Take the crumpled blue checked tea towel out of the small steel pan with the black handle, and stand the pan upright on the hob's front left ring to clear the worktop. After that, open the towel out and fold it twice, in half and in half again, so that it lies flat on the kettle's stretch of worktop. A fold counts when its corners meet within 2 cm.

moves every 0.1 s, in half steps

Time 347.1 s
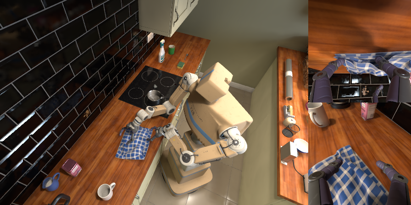C550 R454790401440564453438500579080t500451646i500548646e542775464 L501809419434572520473502404072t500545646i500457647e563755347

R532482546500508500500
R525486539502506500500
R515490524502504500500
R509494511
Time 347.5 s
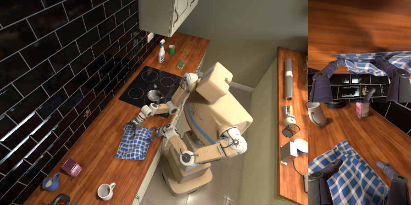C550 R459787409438564455442500581080t500451646i500548646e547779467 L501809419434572520473502404072t500545646i500457647e563754347

hold
hold
R502496498
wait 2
R501498496
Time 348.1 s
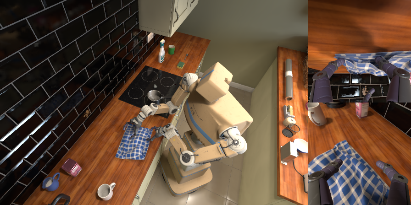C550 R459787409438564456442500581080t500451646i500548646e547779467 L501809419434572520473502404072t500545646i500457647e563754347

hold
hold
R502496500
hold
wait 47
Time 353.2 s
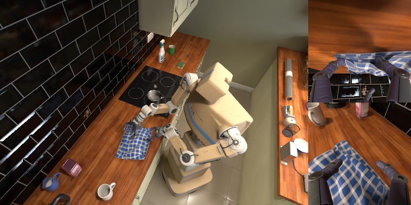C550 R458787409438564456442500581080t500451646i500548646e547779467 L501809419434572520473502404072t500545646i500457647e563754347

Re491496507
Re482496518
Re475494525
R502498502t500505500i500495500e475492523
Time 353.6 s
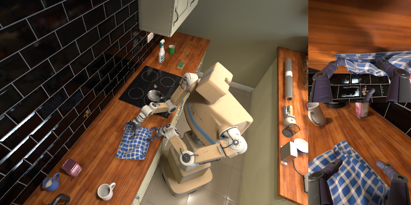C550 R458787409437564456442500582080t500451646i500548646e544778470 L501809419434572520473502404072t500545646i500457647e563754347

R500502518501498496500t500512500i500487500e486494504
R498506536505496491500
R498512549508494487500t500509499i500488500
R498514553510494487500t500511500i500490500
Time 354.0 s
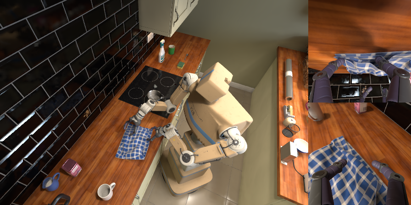C550 R458789415442569456440500580056t500463646i500536646e544777467 L501809419434572520473502404072t500545646i500457647e563755347

R497514555510494487500t500506499i500492499e489482463
R497514555511496489500t500502500i500497500e482478470
R498510551511496489500t500505499i500493499e481478474
R501508542509496489500t500514497i500481495e479480476
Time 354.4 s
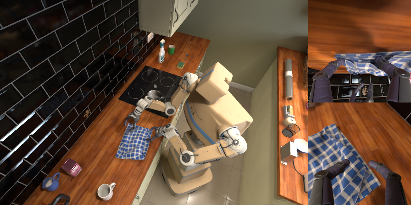C550 R457793427450576459437500578043t500469646i500529646e542773459 L501809419434572520473502404072t500545646i500457647e563754347

R501504526t500502500i500497500e485486490
R501500510504500498500t500498501i500504501e492496501
Ri500510503
hold
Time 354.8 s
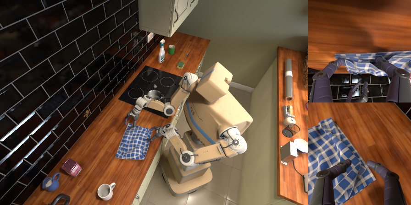C550 R457794430453579461436500577037t500472646i500525646e541772457 L501809419434572520473502404072t500545646i500457647e563755347

hold
R504496500
hold
hold
R502506500t500504500i500495500
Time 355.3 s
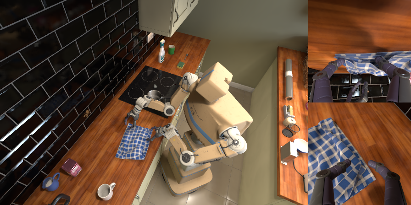C550 R457794430452579461437500577039t500472646i500528647e541772457 L501809419434572520473502404072t500545646i500457647e563755347

R502518502t500505500
R502524504i500495500
R502524504i500496499
R502524502t500508498i500487496
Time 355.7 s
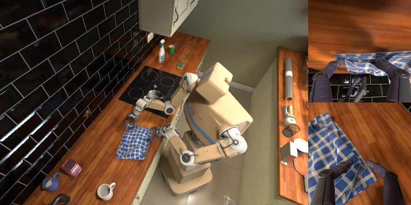C550 R457799431452579461437500577028t500477646i500522646e542775463 L501809419434572520473502404072t500545646i500457647e563755347

R502524502t500503499i500495499
R502524504t500500501i500502501
R502522504
R502512502
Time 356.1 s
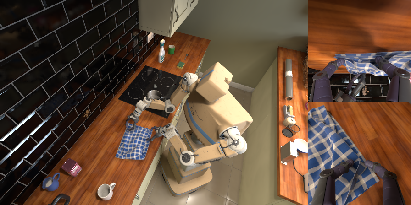C550 R457805432453579461437500577026t500478646i500521646e543777468 L501809419434572520473502404072t500545646i500457647e563755347

R502502500t500499500
hold
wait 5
Rt500505500i500495500
hold
